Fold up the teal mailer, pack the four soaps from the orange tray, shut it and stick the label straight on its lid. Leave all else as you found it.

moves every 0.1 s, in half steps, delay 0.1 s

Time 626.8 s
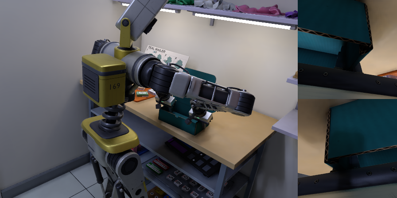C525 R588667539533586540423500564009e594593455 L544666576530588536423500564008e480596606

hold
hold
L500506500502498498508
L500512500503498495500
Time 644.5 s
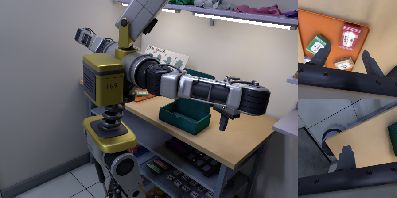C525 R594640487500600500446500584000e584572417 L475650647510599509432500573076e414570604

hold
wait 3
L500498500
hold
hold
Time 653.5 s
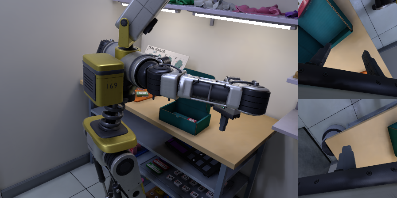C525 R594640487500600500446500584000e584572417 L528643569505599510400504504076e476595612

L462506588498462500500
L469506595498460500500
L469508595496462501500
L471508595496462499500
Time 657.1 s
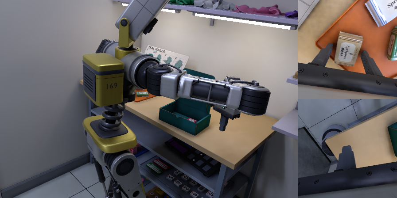C525 R594640487500600500446500584000e584572417 L497667670500600500483500401065e454594615

L500500500500500500494
hold
L500500500500500500494
hold
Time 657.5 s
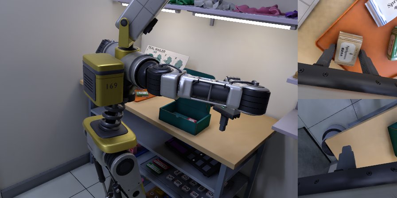C525 R594640487500600500446500584000e584572417 L497667670500600500483500401053e454594615

L500500500500500500494
hold
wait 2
L500474500500500500494
L501446496
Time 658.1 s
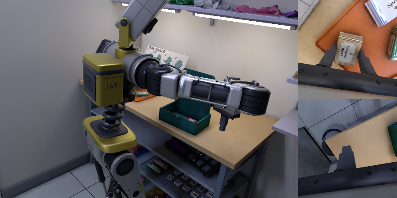C525 R594640487500600500446500584000e584572417 L497667670500600500483500401051e454594615

L505430475500502500500
L511432448500504500500
L515452421498508500500
L517476403498510500500
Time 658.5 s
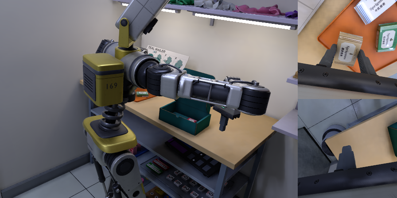C525 R594640487500600500446500584000e584572417 L498654665500600501481501402051e446588615

L519490392498510500500
L519490390498510500500
L519490392498510500500
L519492392498510500500
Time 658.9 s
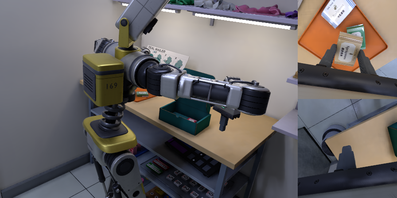C525 R594640487500600500446500584000e584572417 L502650643500600501474501403051e437585614

L521492392498510500500
L523492394500510500500
L526490395500512498500
L530492395498512500500e525510507
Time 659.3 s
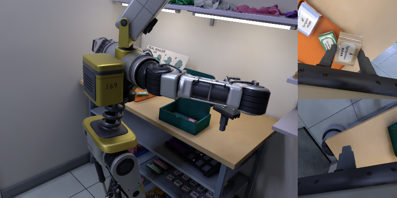C525 R594640487500600500446500584000e584572417 L506648621500600501467501406051e435585613

L532492397498510500500e540512509
L536492398500510500500
L538492398500510500500
L540492399498510500500
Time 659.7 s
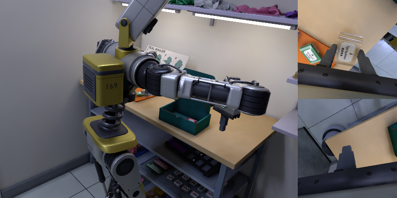C525 R594640487500600500446500584000e584572417 L513646599500600501460501409051e443588615

L542494399498510500500
L542494399500510500500
L542494399500512500500
L543492401498512500500
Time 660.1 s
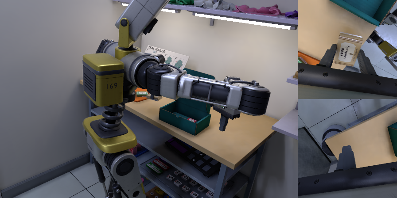C525 R594640487500600500446500584000e584572417 L522645577500600500453500412051e460595614

L543492401498510500500
L545494403500510500500
L557496417500512498500e601498459
L571498442500514498500e588478465
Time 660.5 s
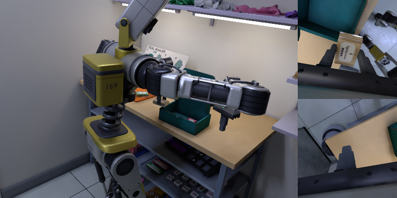C525 R594640487500600500446500584000e584572417 L531643556500600500446500416051e483601608

L580502493500514500500e555478478
L580506539498512500500e525484490
L567508557498508498500
L549506550500506498500
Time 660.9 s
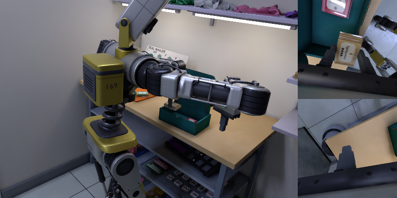C525 R594640487500600500446500584000e584572417 L547644553499600500438500421051e496597603

L526502529
L510500511
hold
hold
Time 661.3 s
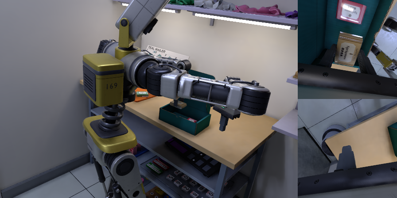C525 R594640487500600500446500584000e584572417 L554645559500600500436500423051e496596603

hold
hold
L500518500
L500538500
L500560500
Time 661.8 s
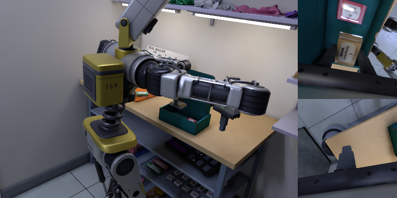C525 R594640487500600500446500584000e584572417 L554646560500600500436500423051e496596603

L500570500
L500568500
L500554500
L500542500
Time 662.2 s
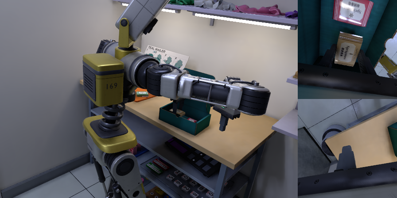C525 R594640487500600500446500584000e584572417 L554660560500600500436500423051e495602601

L500532500500500500513
L500518500
hold
hold
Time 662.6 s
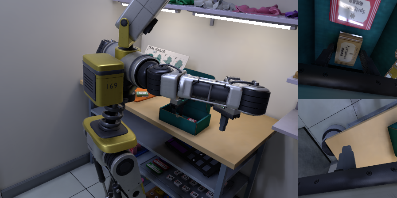C525 R594640487500600500446500584000e584572417 L554667560500600500436500423064e494605600

hold
hold
L500474500
L500446500
L498418500
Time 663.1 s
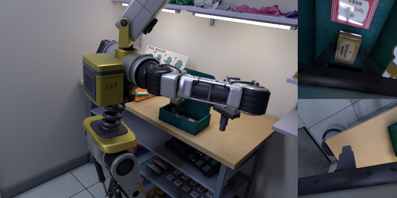C525 R594640487500600500446500584000e584572417 L554663559500600500436500423064e494604600

L489406495500498500508
L461418481500490500500
L432442473500482500507
L415468496500476500500
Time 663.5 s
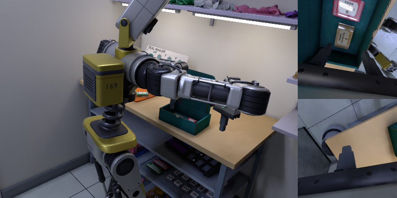C525 R594640487500600500446500584000e584572417 L548646557501600500440500420076e494598603

L411484527500472502500
L417496558498472502500
L430502577498474502500
L446508590500476500500
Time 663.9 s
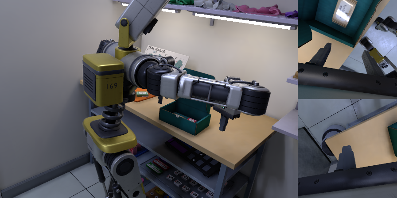C525 R594640487500600500446500584000e584572417 L531643564501600500456500410076e480596611

L457510597500476500500
L464510602500476500500
L466512602500476502500
L466512602500476502500
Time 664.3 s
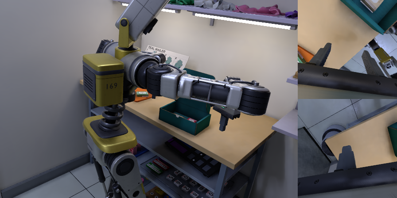C525 R594640487500600500446500584000e584572417 L522645585501600500473500404076e458592615

L466510602500476500500
L466510602502476500500
L466510600502476500500
L466512600500476500500
